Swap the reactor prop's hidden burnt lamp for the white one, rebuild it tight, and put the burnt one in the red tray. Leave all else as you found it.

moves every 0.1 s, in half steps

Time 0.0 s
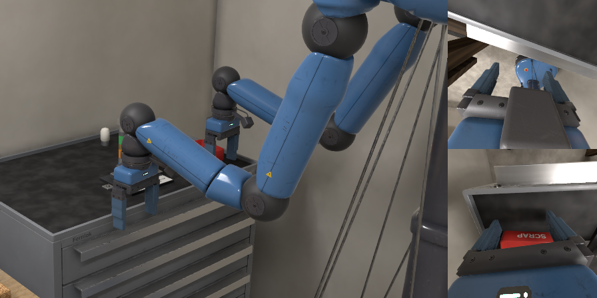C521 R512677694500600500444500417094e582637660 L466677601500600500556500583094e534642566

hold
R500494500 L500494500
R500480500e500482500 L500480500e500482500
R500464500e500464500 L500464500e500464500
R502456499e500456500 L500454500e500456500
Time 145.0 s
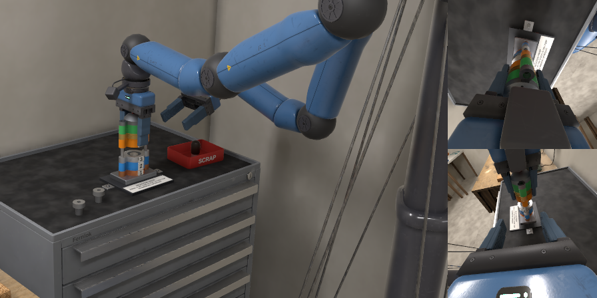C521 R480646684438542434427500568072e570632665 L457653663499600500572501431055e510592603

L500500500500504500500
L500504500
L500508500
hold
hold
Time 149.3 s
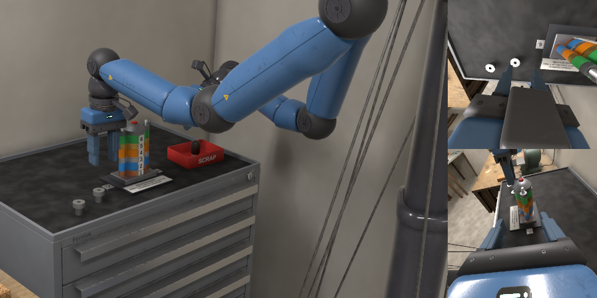C521 R480646684438542434427500568072e570632665 L442658632500600500571500570041e507605584

L490550474500464500500
L494530485500480500500
L497512495500492500500
hold
hold
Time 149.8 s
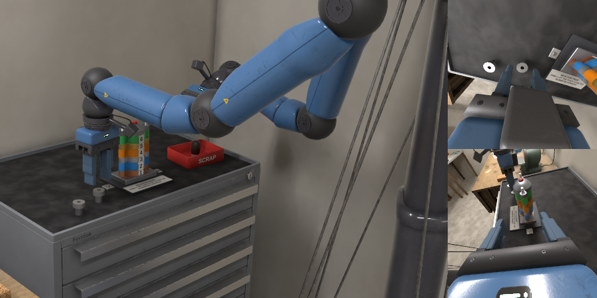C521 R480646684438542434427500568072e570632665 L441666628500600500557500582041e507606582

hold
hold
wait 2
L503510501
L504522500
L502530499
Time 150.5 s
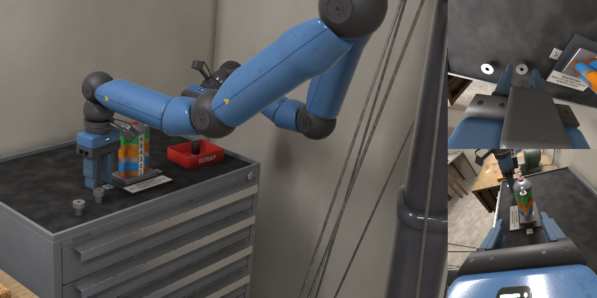C521 R480646684438542434427500568072e570632665 L441668628500600500557500582041e507606582

L500530500
L500528500
L500524500
hold
L502502499
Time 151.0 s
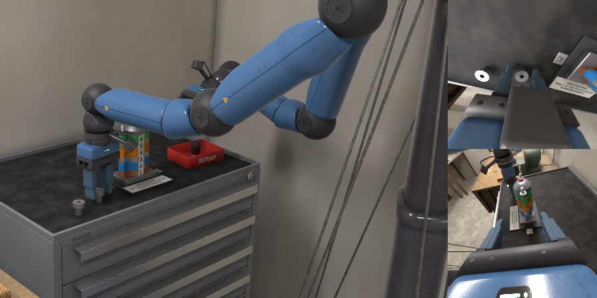C521 R480646684438542434427500568072e570632665 L441675628500600500557500582041e506606583

L502500499500500500475
hold
hold
hold
hold
hold
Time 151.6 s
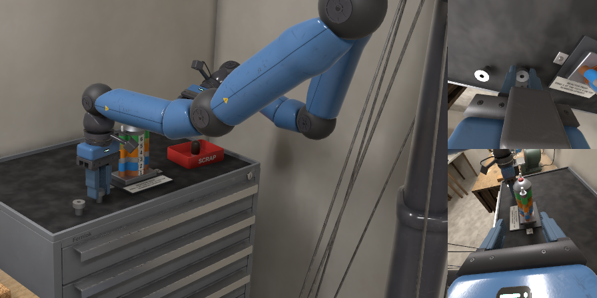C521 R480646684438542434427500568072e570632665 L441675628500600500557500582027e506606583

hold
hold
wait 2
L500480500
L502458503500494500500
L512440514500472500500
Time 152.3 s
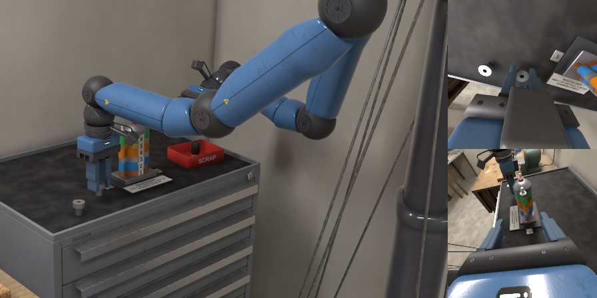C521 R480646684438542434427500568072e570632665 L441669628500600500553500585027e507606582

L524430526500450500500
L531424535500432500500
L535420542500422500500
L537418546500418500500
L536422544502416499500
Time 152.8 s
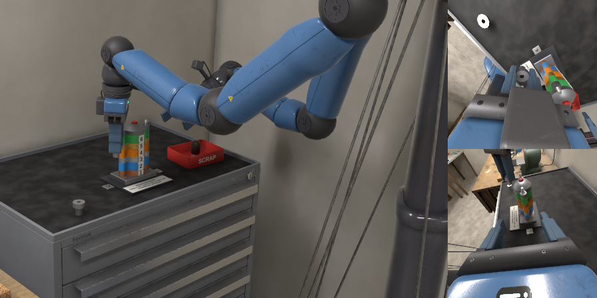C521 R480646684438542434427500568072e570632665 L450648639499600500487500599027e510606587

L533430546505416502500
L529440548509418504500
L527452552509418504500
L523460554507418501500
L522470556503416496500
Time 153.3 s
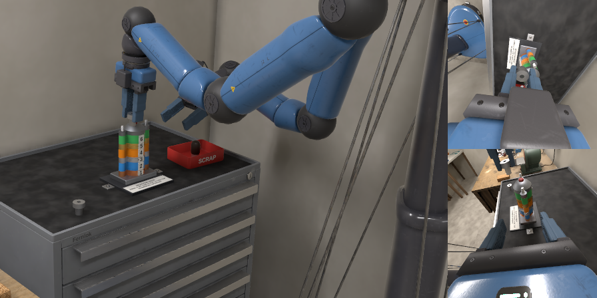C521 R480646684438542434427500568072e570632665 L457634651495600505426493567027e513602595

L521482555497416490500
L520490556497418490500
L521494557497420495500
L518498552499426498500
L515502542500438500500
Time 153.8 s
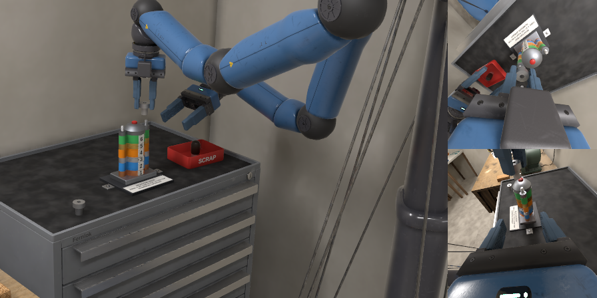C521 R480646684438542434427500568072e570632665 L463632668500600500400500491027e512590606

L507510526502462499500
L504516511502484499500
L501512502500494500500
hold
hold
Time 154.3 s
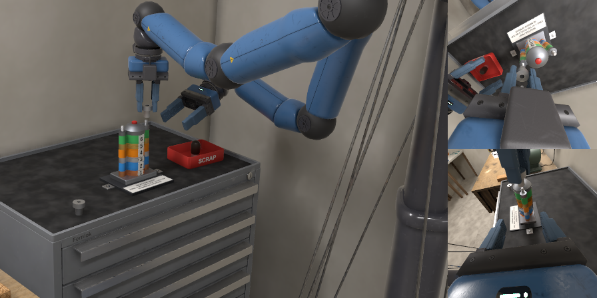C521 R480646684438542434427500568072e570632665 L464634670500600500402500479027e512588608

hold
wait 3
L499502498
L499506498
L499510498
L500510500
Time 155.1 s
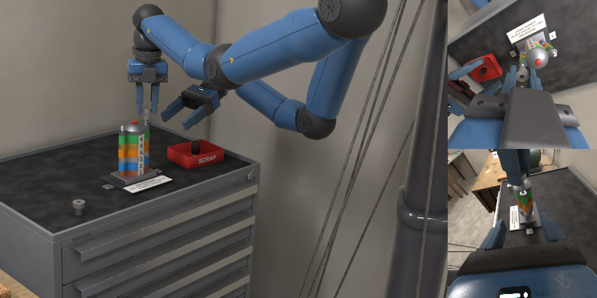C521 R480646684438542434427500568072e570632665 L464636670500600500402500479027e512588608

L500510500
L500508500
L500508500
L500510500
L500508500
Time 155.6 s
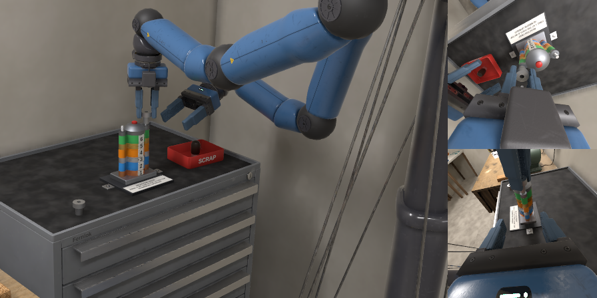C521 R480646684438542434427500568072e570632665 L463639670500600500402500479027e512588608

L500504500
hold
hold
L500502500500550500500
L500502500500600500500
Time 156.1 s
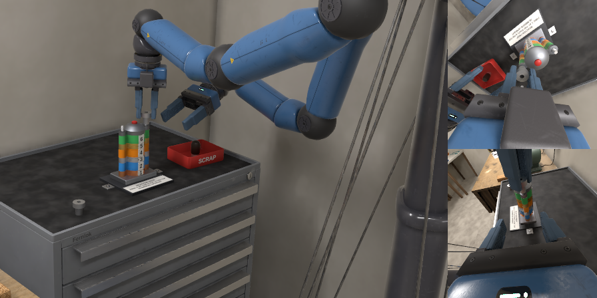C521 R480646684438542434427500568072e570632665 L463639670500600500400500504027e512588608

L500502500500616500500
L500502500500618500500
L502502499500620500500
L502502499500620500500
L502502499500620500500
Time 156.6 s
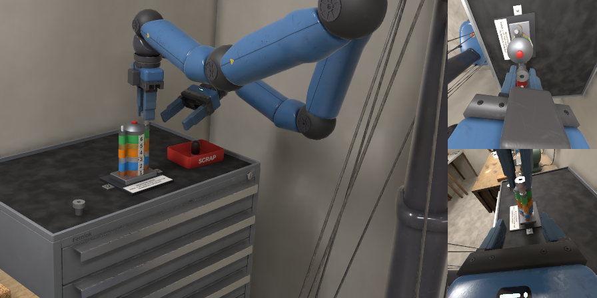C521 R480646684438542434427500568072e570632665 L463639670500600500450500587027e512589607

L502502499500618500500
L502502499500618500500
L502502499500620500500
L502502499500618500500
L502502499500618500500
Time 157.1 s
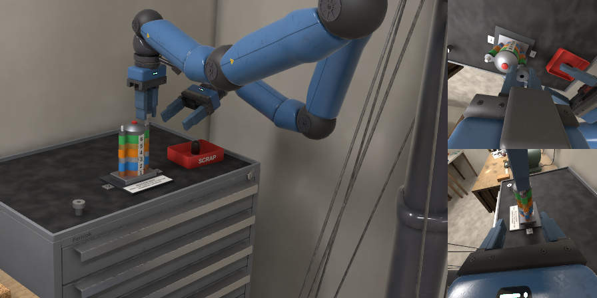C521 R480646684438542434427500568072e570632665 L463639670500600500566500576027e512589607

L502502499500618500500
L502502499498618501500
L501502497498620501500
L501502497500620500500
L501502497500618500500
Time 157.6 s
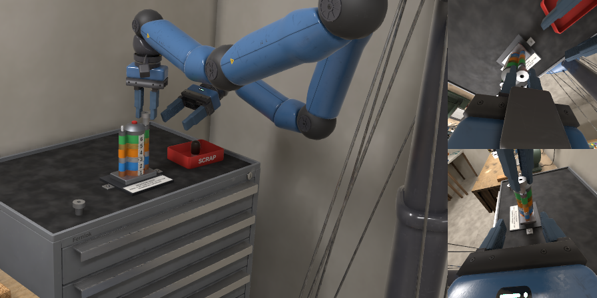C521 R480646684438542434427500568072e570632665 L463639670500600501596500473027e512589607

L501502497498618501500
L501502497498618501500
L501502497500618500500
L499502498500618500500
L499502498500618500500
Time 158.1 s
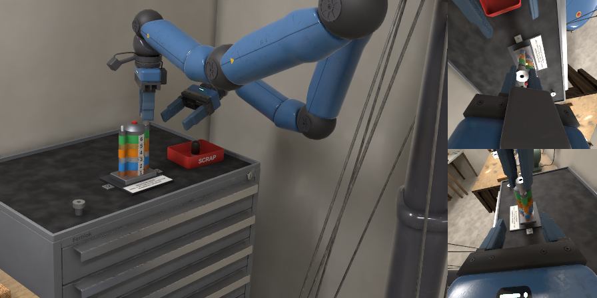C521 R480646684438542434427500568072e570632665 L464639670500600500518500402027e512588607

L499502498500618500500
L499502498500612500511
L499502498500574500500
L500502500500522500500
L500502500500458500500
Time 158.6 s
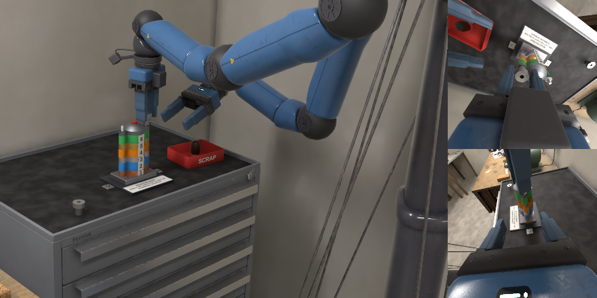C521 R480646684438542434427500568072e570632665 L464640670500600500459500409038e512588607

L500498500501408502500
L500498500501386502500
L500498500500382500500
L500498500500382500500
L500498500500380500500
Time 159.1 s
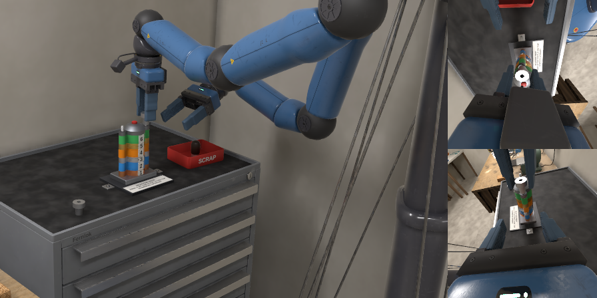C521 R480646684438542434427500568072e570632665 L463639670499600500561500420038e513589607

L500500500500380500500
L500500500500382500500
L500498500500382500500
L500498500502382499500
L500498500502382499500
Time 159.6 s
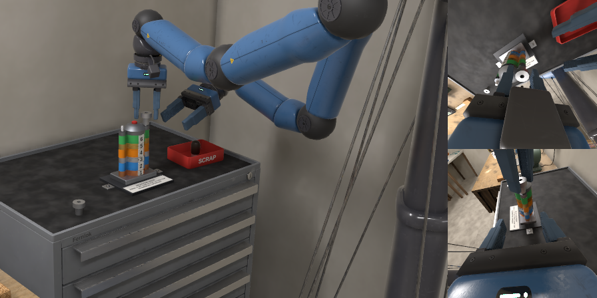C521 R480646684438542434427500568072e570632665 L463639670500600500598500520038e512588608

L502500499500380500500
L502500499500382500500
L500500500500382500500
L500498500500382500500
L500498500500382500500
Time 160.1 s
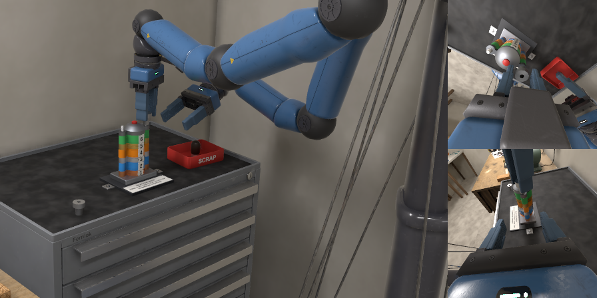C521 R480646684438542434427500568072e570632665 L463639670500600500524500597038e512588608

L500498500500382500500
L500498500500382500500
L500500500500382500500
L500500500501382502500
L502498499501382502500
